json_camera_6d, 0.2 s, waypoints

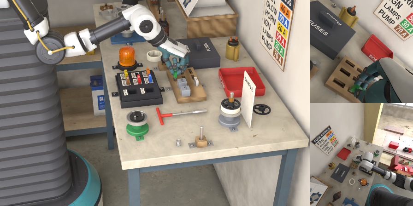R 67 -111 1653, 1 83 56, 98 -11 15, 2, tips 15 40 123, 24 57 125, 6 56 125, -10 40 62, -21 39 55. Base. Camera 895, -1 -83 -56
{"arm": {"position": [0.067, -0.111, 1.653], "rotation": [-0.185, -0.554, 0.812, 0.983, -0.111, 0.148], "gripper": 0.002, "thumb": [0.015, 0.040, 0.123], "index": [0.024, 0.057, 0.125], "middle": [0.006, 0.056, 0.125], "ring": [-0.010, 0.040, 0.062], "little": [-0.021, 0.039, 0.055]}, "base": [0.000, 0.000, 0.000]}

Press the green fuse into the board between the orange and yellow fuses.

{"arm": {"position": [0.061, -0.137, 1.635], "rotation": [-0.185, -0.554, 0.812, 0.983, -0.111, 0.148], "gripper": 0.000, "thumb": [0.024, 0.087, 0.088], "index": [0.017, 0.027, 0.109], "middle": [0.004, 0.030, 0.109], "ring": [-0.010, 0.040, 0.059], "little": [-0.021, 0.039, 0.054]}, "base": [0.000, 0.000, 0.000]}
